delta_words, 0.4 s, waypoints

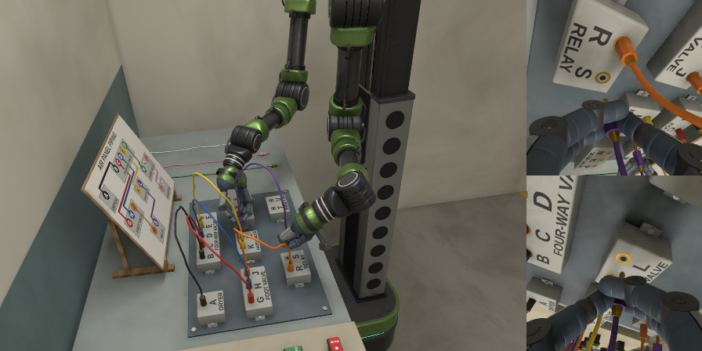R -115 722 904, 10 85 -52, 80 24 55, 0, tips 0 -8 143, 12 -3 142, -12 14 146. L 28 718 790, -44 85 29, -82 -25 -51, 0, tips 0 10 145, 12 3 142, -12 -13 147. Base. Camera 822, -3 54 84, 100 6 0

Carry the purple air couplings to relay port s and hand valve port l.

R right 3 down 2 near 5 tipaway 0t500505499i500501501m500485494 L right 2 down 6 away 1 tipaway 1t500492497i500501500m500514494 B500500500
